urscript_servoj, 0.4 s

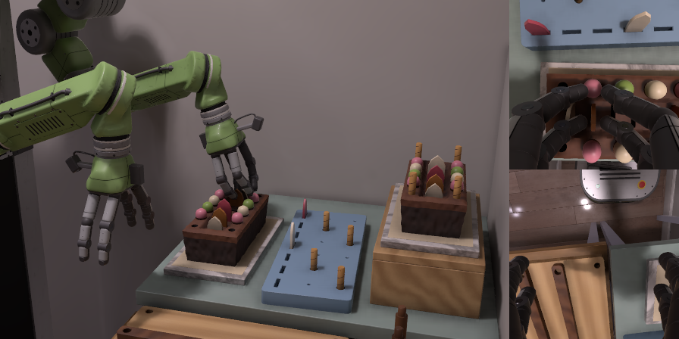R joints -10 -65 94 81 124 143 43, 337 -153 117, 0 0 -100, 0 100 0, 126, tips 18 -74 147, 18 74 147, -18 74 147, -18 -74 147. L joints -9 -57 89 77 30 -109 138, 440 159 110, 34 3 -94, 8 -100 0, 12, tips 18 14 147, 18 -14 147, -18 -14 146, -18 14 146. Torso joints 750. Base. Camera 919 -1035 587, -34 89 -32, 93 36 0
servoj([-0.1708, -1.1287, 1.6429, 1.4133, 2.1582, 2.4987, 0.7585]) # right
rq_move(0) # right
set_thumb([0.018, -0.074, 0.147]) # right
set_index([0.018, 0.074, 0.147]) # right
set_middle([-0.018, 0.074, 0.147]) # right
set_ring([-0.018, -0.074, 0.147]) # right
servoj([-0.1654, -1.0005, 1.5511, 1.3525, 0.5265, -1.8988, 2.4089]) # left
rq_move(231) # left
set_thumb([0.018, 0.014, 0.147]) # left
set_index([0.018, -0.014, 0.147]) # left
set_middle([-0.018, -0.014, 0.146]) # left
set_ring([-0.018, 0.014, 0.146]) # left
set_torso([0.750])
set_base([0.000, 0.000, 0.0000])

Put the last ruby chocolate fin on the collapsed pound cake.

servoj([-0.1705, -1.1275, 1.6430, 1.4118, 2.1582, 2.4987, 0.7582]) # right
servoj([-0.1506, -0.9820, 1.6206, 1.3110, 0.5894, -1.9890, 2.4041]) # left
rq_move(230) # left
set_ring([-0.018, 0.014, 0.147]) # left
set_base([0.000, 0.000, 0.0001])
